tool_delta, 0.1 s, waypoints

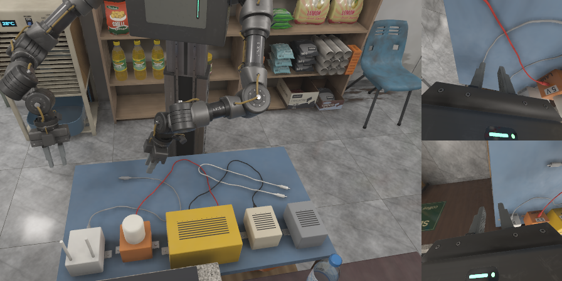R -461 798 707, 12 93 -36, 95 0 31, 28. L -170 854 755, -36 93 -9, 25 0 -97, 28. Base. Camera 937, 4 69 73, 100 -6 0

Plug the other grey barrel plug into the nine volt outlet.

R500500500500500500500 L437477544503500509500 B500500500
